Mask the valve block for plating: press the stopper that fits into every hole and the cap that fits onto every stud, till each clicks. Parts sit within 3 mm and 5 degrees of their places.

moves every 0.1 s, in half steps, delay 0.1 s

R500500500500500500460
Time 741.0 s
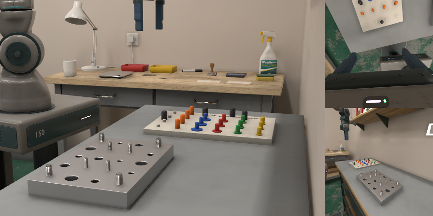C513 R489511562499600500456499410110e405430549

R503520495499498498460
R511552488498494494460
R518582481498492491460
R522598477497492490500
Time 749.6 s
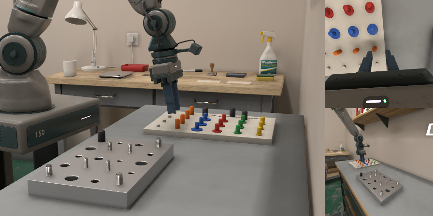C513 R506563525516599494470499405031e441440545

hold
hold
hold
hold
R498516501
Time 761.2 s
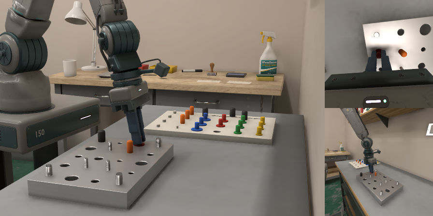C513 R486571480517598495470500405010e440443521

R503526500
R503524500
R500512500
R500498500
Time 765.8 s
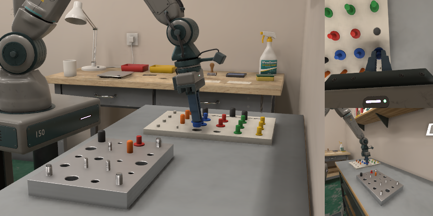C513 R522569524517598495470500405010e455447545

R437450448
R424478438
R418496430
R417500429e458484477
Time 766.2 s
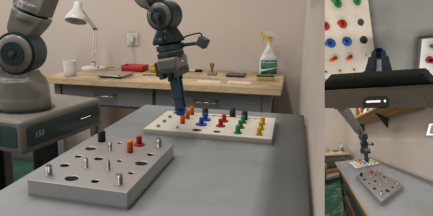C513 R510559515517598495470500405010e442440542

R415500430
R416500431
R417500429
R417500429
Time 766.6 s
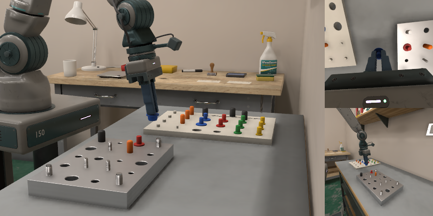C513 R493559500517598495470500405010e433437537

R415500430
R415500430
R415500430
R417502433
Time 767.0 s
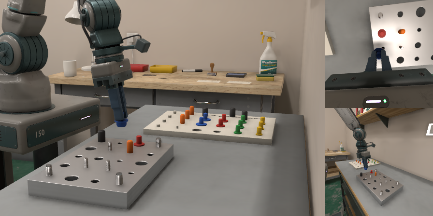C513 R474559484517598495470501405010e426435531

R431510443
R446518456
R471514474
R490506490
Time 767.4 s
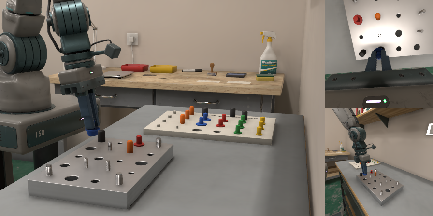C513 R462560474517598495470501405010e423436526

hold
hold
R501520502
R501540502
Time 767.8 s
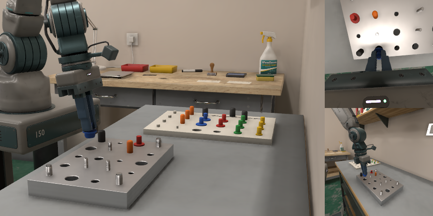C513 R460561473517598495470500405010e423436525

R501546502
R500536500
R500526500
R500522500
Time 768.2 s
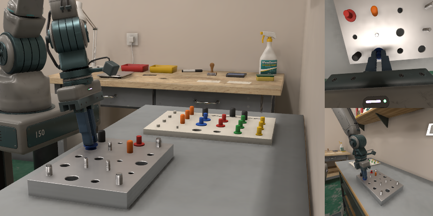C513 R460569473517598495470500405010e427439519

R500522500
R503524500
R503526500
R503524500
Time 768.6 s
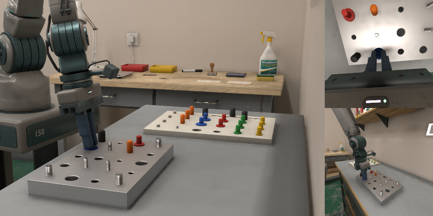C513 R460571473517598495470500405010e428439517

R501512502
R500500500
R498496501
hold
hold
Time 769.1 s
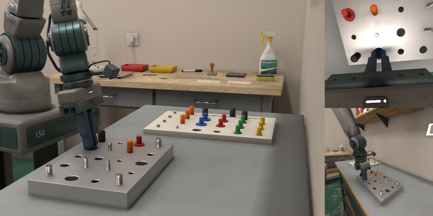C513 R460571473517599495470500405010e427439518

R500496500500500500521
hold
hold
hold
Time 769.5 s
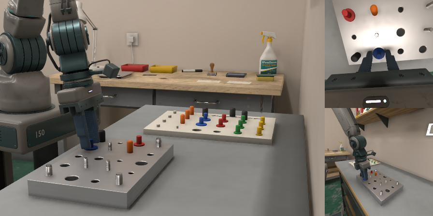C513 R460570473516599495470500405031e427439518

R501496502
R501474502
R506454508
R526458535
R551478567
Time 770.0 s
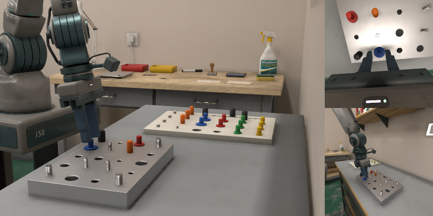C513 R461566474517599495470500405031e425437522

R566492585
R569496588
R566500588
R568502587
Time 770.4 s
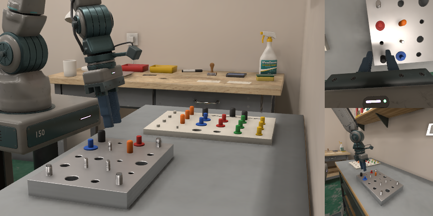C513 R473562489516599495470500405031e426435531

R568500587
R566500588
R566500588
R568500587e531508542
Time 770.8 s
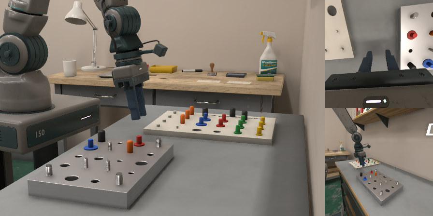C513 R486563507516599495470500405031e430436538

R568498587
R567500590502500499500
R566500588
R565502584
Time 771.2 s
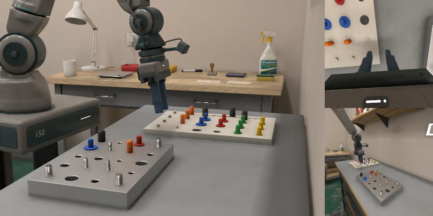C513 R500562525516599495470500405031e437438547

R556506573
R544510557
R524508532
hold
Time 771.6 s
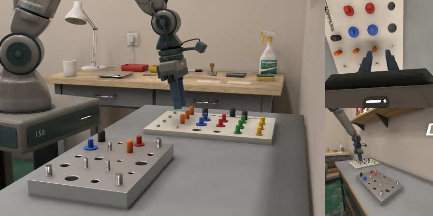C513 R512564539516599495470500405031e444441554

R500500500
hold
R500504500
R499518498
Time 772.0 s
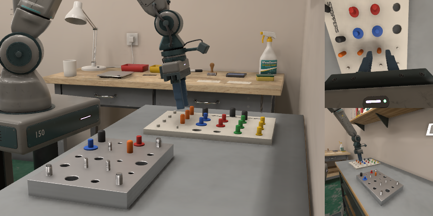C513 R513564541516599495470500405031e445441555

R499532498
R500540500
R500538500
R499524498
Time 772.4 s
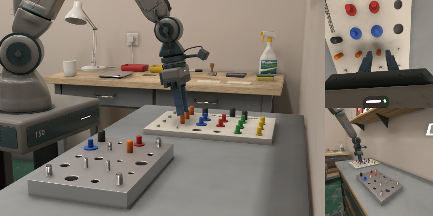C513 R513569541516599495470500405031e448444554

hold
R500500500
hold
R500500500500500500469
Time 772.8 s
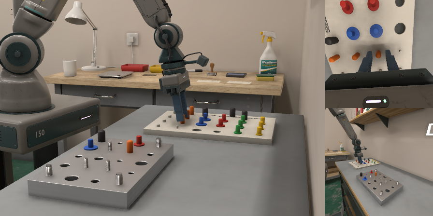C513 R513573541516599495470500405031e451445554

hold
hold
hold
R500496500
R500472500
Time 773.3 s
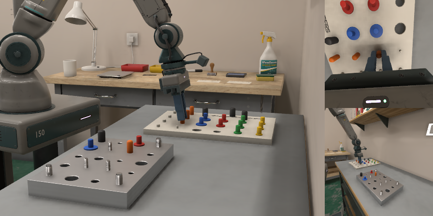C513 R513573541516599495470500405012e451445554

R498448494
R482440468
R465448441
R453468417
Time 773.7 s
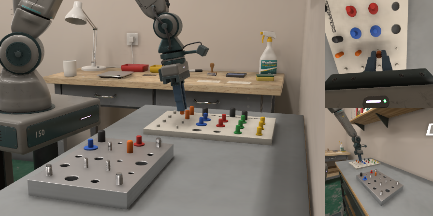C513 R512566540517598495470500405012e444441553

R447488409
R446500408
R446500408
R447500406
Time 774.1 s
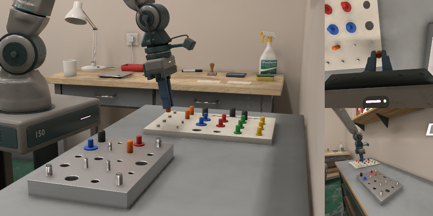C513 R501560521517599495470501405012e436437545

R447500406
R446500405
R445500406
R445500406
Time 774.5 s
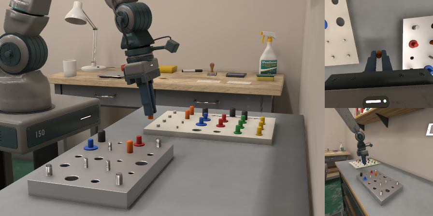C513 R490560502517599496470501405012e432436537

R446500408e495504468
R446500408
R448502411
R455504418
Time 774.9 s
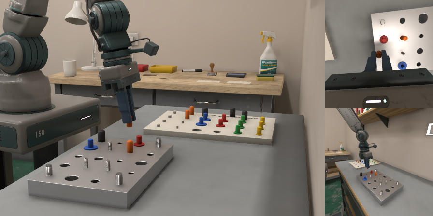C513 R479560483517599496470501405012e430437530

R463506435498500501500
R478504464
hold
hold
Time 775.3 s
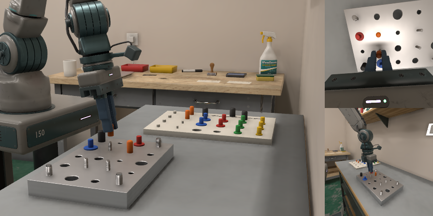C513 R472561470516599495470501405012e430438523

hold
R502508499
R500518500
R500528500
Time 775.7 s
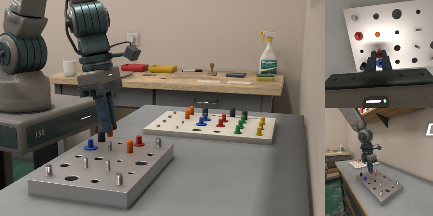C513 R471561470516599495470500405012e430439523

R500534500
R500532500
R500528500
R500520500
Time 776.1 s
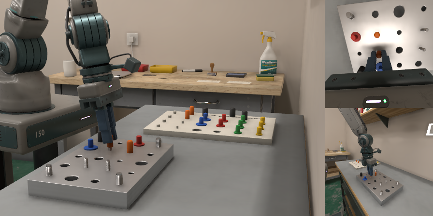C513 R471567470516599495470500405012e433441519

R500518500
hold
R503516500
R500506500
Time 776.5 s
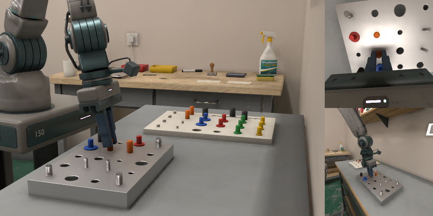C513 R471569470517598495470500405012e434441518

R500498500
R500496500500500500500
hold
hold
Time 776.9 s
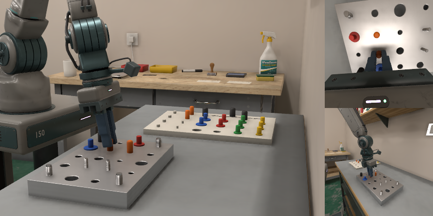C513 R471569470517598495470500405012e433441518

R500496500500500500519
hold
hold
hold
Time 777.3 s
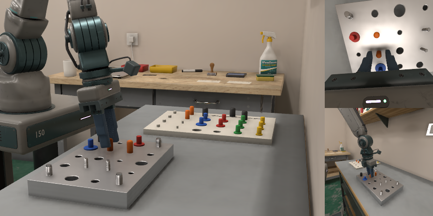C513 R471569470517598495470500405031e433441518

R501488502
R503464503
R523458515
R560476536
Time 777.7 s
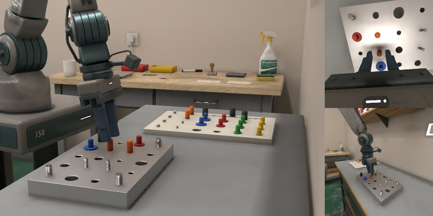C513 R472564470517598495470500405031e432440520

R590496554
R600502560
R597498560
R597498560
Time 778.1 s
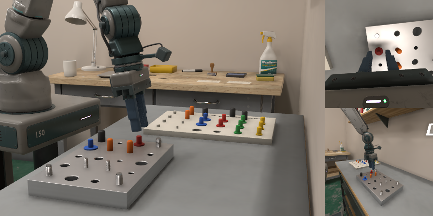C513 R487563479516599495470500405031e437440526

R599500559
R597502560
R597500560e552524535
R597500560e553526537
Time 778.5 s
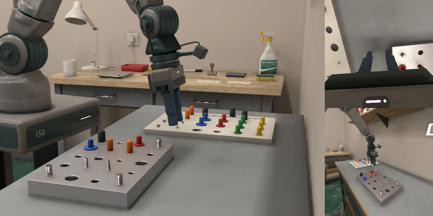C513 R509563493516599495470500405031e447444532

R597500560e552528535
R598500557
R596500559
R597500560
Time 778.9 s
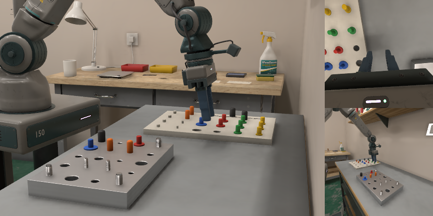C513 R530562505516599495470500405031e458450540

R588504555
R574512543
R548514528
R521510514
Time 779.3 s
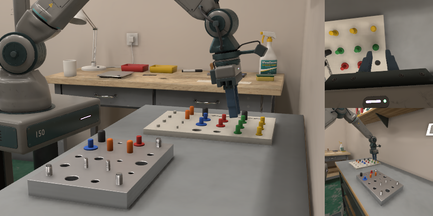C513 R546564515516599494470500405031e467458545

hold
hold
hold
hold
R499520498
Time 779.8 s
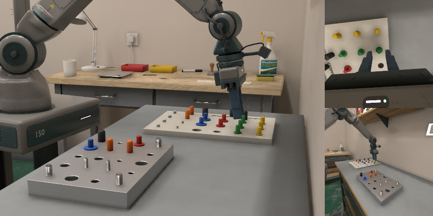C513 R548565516516599495470500405031e469459546

R500540500
R500550500
R500540500
R497522500
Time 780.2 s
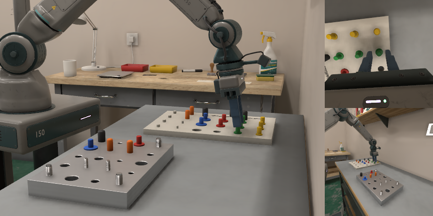C513 R548571516516599495470500405031e472462545

R500508500
hold
hold
R500498500500500500469
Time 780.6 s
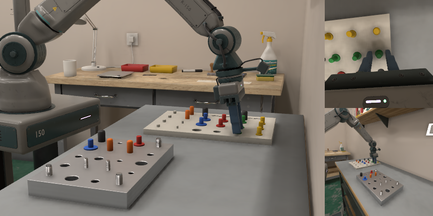C513 R548574516516599495470500405031e473463545

hold
hold
hold
R500496500
R500474500
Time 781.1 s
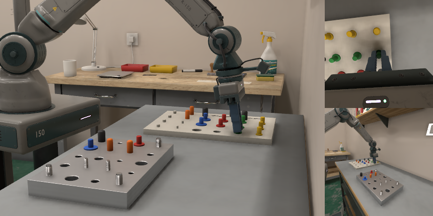C513 R548574516516599495470500405010e473463545

R496446495
R478426479
R456426458
R436452436
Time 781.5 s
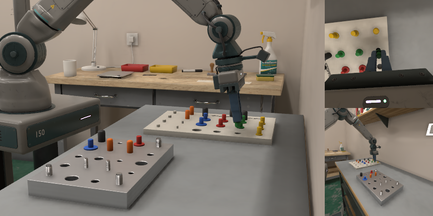C513 R547567515517598495470500405010e468459545

R422480422
R416498416e460472463
R414498415e461476465
R412500417e463478463
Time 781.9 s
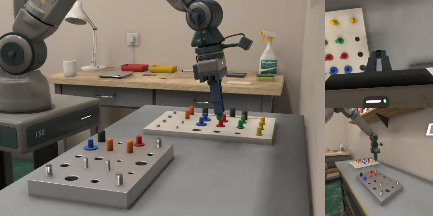C513 R534559502517598495470500405010e458451538

R414500416
R415500414
R415500417
R415500417
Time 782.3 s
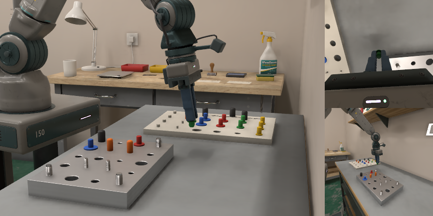C513 R514559483517598495470500405010e450446530

R416502419
R429510431
R446518449
R469516471
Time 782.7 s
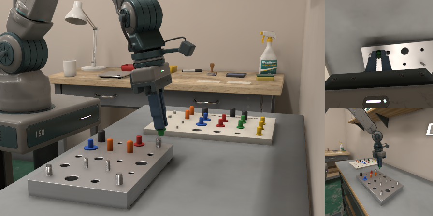C513 R497559467517598495470500405010e444445521

hold
hold
hold
hold
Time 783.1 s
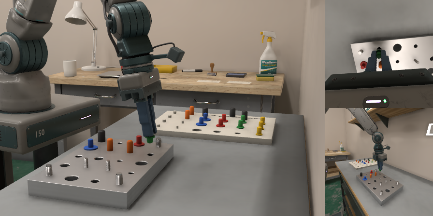C513 R493561463517598495470500405010e443445518

R502520499
R502538499
R502544499
R500536497
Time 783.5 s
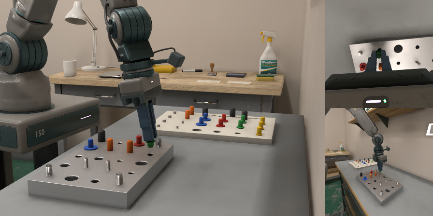C513 R493565463517599495470500405010e445447517

R499528498
R500524500
R503520500
R503526500
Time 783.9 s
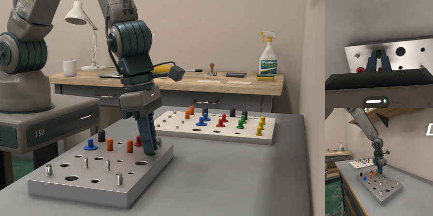C513 R493570463517598495470500405010e447449514

R503528500
R502524499
R502512499
R500498500
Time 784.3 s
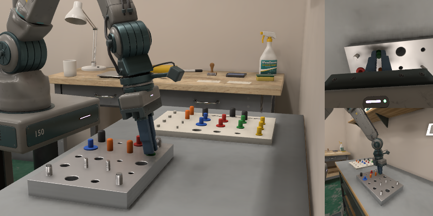C513 R493571463517598495470500405010e447449514

R500496500
hold
hold
R500496500500500500521
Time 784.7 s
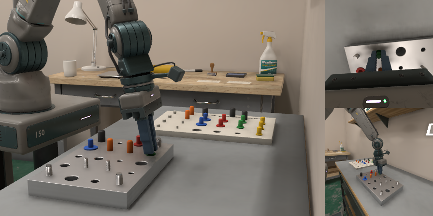C513 R493571463517598495470500405010e446449514

hold
hold
hold
R500486500
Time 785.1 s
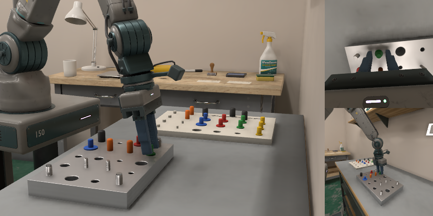C513 R493570463517598495470500405031e446449514

R501462502
R520454515
R551468538
R577486556e534506542
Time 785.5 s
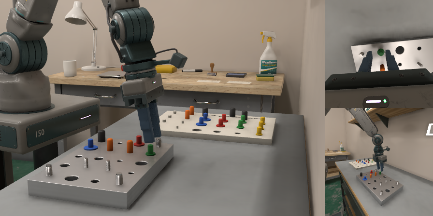C513 R496564465517598495470500405031e445447517

R586496564
R586498564
R586500565
R587500563
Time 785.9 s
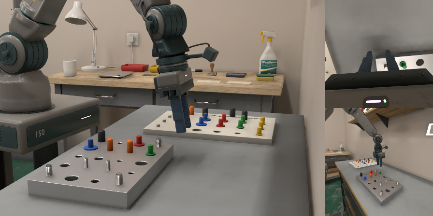C513 R513562478516598495470500405031e452449525

R586500565
R584500563
R584500563
R587500563
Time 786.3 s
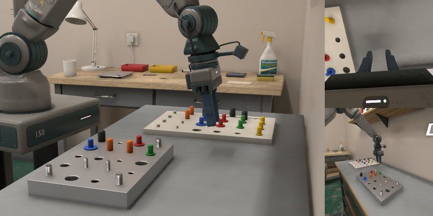C513 R529562489516599495470500405031e460453532

R586500565
R584500563
R584500563
R578504558
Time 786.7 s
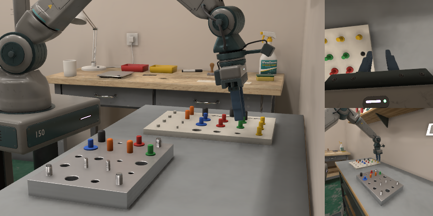C513 R546562502516599495470500405031e469460539

R565510548
R542510533
R520506515
hold
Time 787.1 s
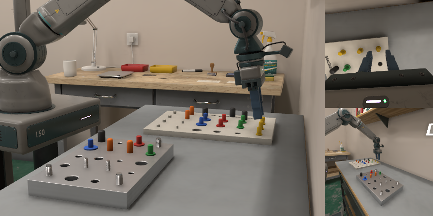C513 R560564512516599494470500405031e476468543

hold
hold
hold
R500524497
R502548496
